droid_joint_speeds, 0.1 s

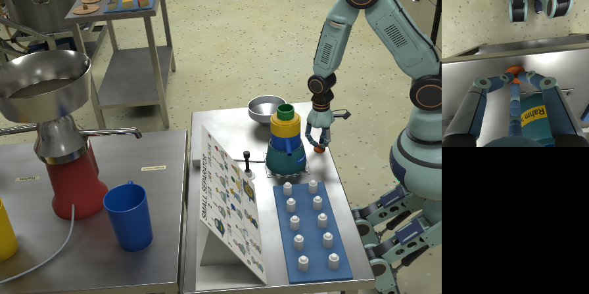R joints 24 21 137 19 14 -95, 268 -133 32, 0 0 -100, 59 81 0, 9, tips 0 -12 147, 12 7 147, -12 6 146. Torso joints 183. Base. Camera 575 1294 1063, 3 -82 -58, -100 3 -9

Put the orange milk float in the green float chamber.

[0.02, -0.40, 0.01, -0.37, 0.39, 0.37, 1.00, 0.000, -0.010, 0.004, 0.000, 0.000, 0.000, -0.017, 0.015, 0.012, 0.000, 0.000, 0.000, 0.00]
